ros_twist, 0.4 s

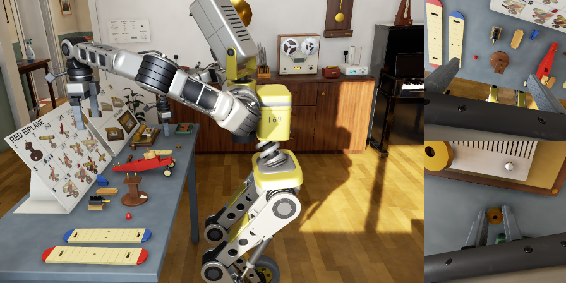R 404 -444 19, 0 0 -100, 37 -93 0, 24. L 511 214 306, 0 0 -100, 0 -100 0, 110. Base. Camera 98 1184 612, 4 -93 -37, -100 -3 -3

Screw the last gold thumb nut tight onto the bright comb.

right_twist: {linear: {x: 0.000, y: 0.000, z: 0.010}, angular: {x: 0.00, y: 0.00, z: 0.00}}
right_gripper: {position: 0.012}
left_twist: {linear: {x: 0.000, y: 0.000, z: 0.000}, angular: {x: 0.00, y: 0.00, z: 0.00}}
left_gripper: {position: 0.110}
cmd_vel: {linear: {x: 0.000, y: 0.000}, angular: {z: 0.000}}
